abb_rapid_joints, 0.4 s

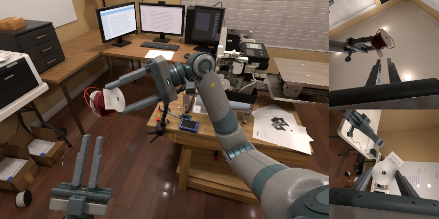R joints 37 28 -3 120 -84 83 -102, 554 -119 450, 20 94 -27, 22 23 95, 73. L joints -2 7 -33 123 -6 21 1, 471 -26 409, 51 -45 73, 52 84 16, 21. Torso joints 751. Head -29 39. Camera 130 -42 747, 68 -37 -63, -48 -88 0
T_ROB_R: MoveAbsJ [37.1,28.3,-2.9,120.3,-84.1,83.4,-102.2], vmax, fine, tool0;
T_ROB_R: g_MoveTo 73.4;
T_ROB_L: MoveAbsJ [-2.4,7.1,-33.2,122.9,-6.1,20.6,1.1], vmax, fine, tool0;
T_ROB_L: g_MoveTo 20.6;
Set_torso [751.0];
Set_head [-28.5,39.1];

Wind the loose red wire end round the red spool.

T_ROB_R: MoveAbsJ [35.4,35.4,-7.0,120.7,-94.6,87.2,-67.0], vmax, fine, tool0;
T_ROB_R: g_MoveTo 63.6;
T_ROB_L: MoveAbsJ [-2.3,7.0,-33.2,123.0,-6.1,20.5,1.1], vmax, fine, tool0;
